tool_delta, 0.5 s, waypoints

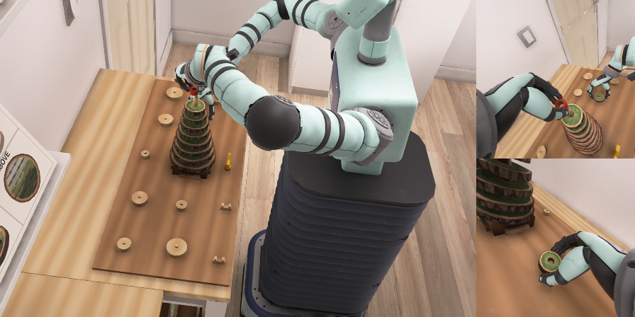R -11 1047 1171, 12 91 -39, -95 0 -30, 46, tips 12 9 104, 20 68 105, 6 68 106. L -32 786 991, 21 94 28, 82 -1 -58, 19, tips 13 -22 105, 18 -53 106, 3 -53 105. Base. Camera 1083, 7 72 69, 99 -10 0

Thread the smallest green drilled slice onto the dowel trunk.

R500500501500500500479t500506500i500496500m500495499 L500502516499500500497t500498500i500501500m500500500 B500500500
